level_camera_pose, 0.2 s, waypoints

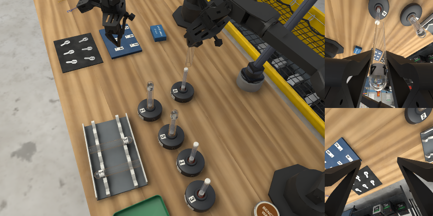R -123 578 710, 3 100 0, -10 0 -99, 66. L 111 511 619, -34 87 36, -72 1 -69, 22. Camera 782, 3 81 58, 100 -4 0
R469644427503600500490500401066 L528628405466587536428501431022

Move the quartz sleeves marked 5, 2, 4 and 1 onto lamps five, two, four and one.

R469644427503600499490500400066 L528629409467587537426501433018
